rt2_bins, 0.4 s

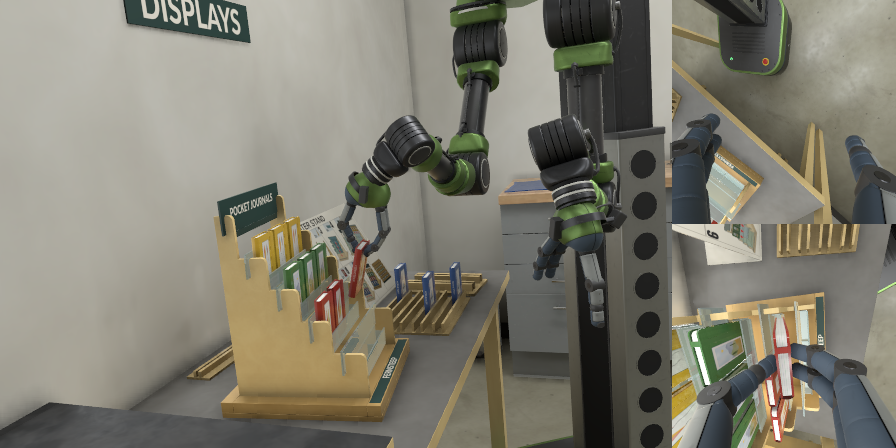R 530 128 259, 16 -18 -97, -87 45 -22, 9, tips 0 -13 145, 12 13 147, -12 13 146. L 282 463 206, 0 -26 -97, -1 97 -26, 126, tips 0 75 145, 12 -74 147, -12 -74 147. Base. Camera 793 1304 504, -18 -97 -16, -97 20 -11

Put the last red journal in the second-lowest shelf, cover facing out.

0 129 128 127 128 128 128 255 128 128 128 128 128 128 128 128 128 128 128 128 128 128 128 0 128 128 128 128 128 128 128 128 128 128 128 128
